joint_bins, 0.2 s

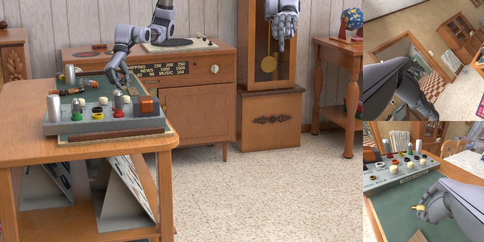R joints -7 11 106 8 -61 45, 464 -306 62, 14 39 -91, 84 -53 -10, 4, tips 15 33 124, 22 60 126, 5 44 67, -12 41 60, -27 39 54. L joints -17 3 135 0 -44 0, 455 281 250, 59 4 -80, -80 5 -59, 96, tips 15 12 123, 26 -105 124, 5 -106 125, -16 -106 122, -40 -102 103. Torso joints 609. Base. Camera 2341 486 573, -91 -27 -31, -28 96 -2

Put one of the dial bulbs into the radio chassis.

143 116 123 123 114 71 1 128 128 128 128 128 128 128 128 128 128 128 128 128 128 128 128 127 128 128 128 128 255 128 128 128 128 128 128 128 128 128 128 128 128 128 128 128 128 128 128 128
